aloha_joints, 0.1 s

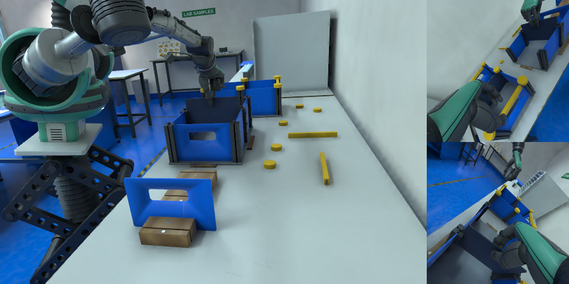R joints 126 41 -118 111 114 -34 -14, 471 -6 958, 6 5 -100, 30 95 7, 0, tips 15 39 124, 24 54 125, 7 52 125, -10 43 56, -22 42 51. L joints 137 83 -120 88 119 -70 -44, 500 431 1008, 0 -1 -100, -70 71 0, 26, tips 15 -26 124, 23 -67 126, 6 -67 125, -10 -40 66, -21 -39 59. Torso joints 216. Base. Camera 344 -993 1184, 11 93 -35, 98 -16 -10
[2.387, 1.453, -2.090, 1.530, 2.083, -1.228, -0.774, 0.27, 0.015, -0.026, 0.124, 0.023, -0.067, 0.126, 0.006, -0.067, 0.125, -0.010, -0.040, 0.066, -0.021, -0.039, 0.059, 2.201, 0.707, -2.060, 1.938, 1.983, -0.590, -0.252, 0.00, 0.015, 0.039, 0.124, 0.024, 0.054, 0.125, 0.007, 0.052, 0.125, -0.010, 0.043, 0.056, -0.022, 0.042, 0.051, 0.216, 0.000, 0.000, 0.000]

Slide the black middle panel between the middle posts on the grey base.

[2.388, 1.454, -2.090, 1.531, 2.082, -1.228, -0.773, 0.27, 0.015, -0.027, 0.124, 0.023, -0.067, 0.126, 0.006, -0.067, 0.125, -0.010, -0.040, 0.067, -0.021, -0.038, 0.060, 2.149, 0.697, -2.094, 1.940, 1.914, -0.527, -0.234, 0.00, 0.016, 0.046, 0.122, 0.022, 0.050, 0.123, 0.006, 0.049, 0.124, -0.011, 0.044, 0.055, -0.022, 0.042, 0.051, 0.216, 0.000, 0.000, 0.000]
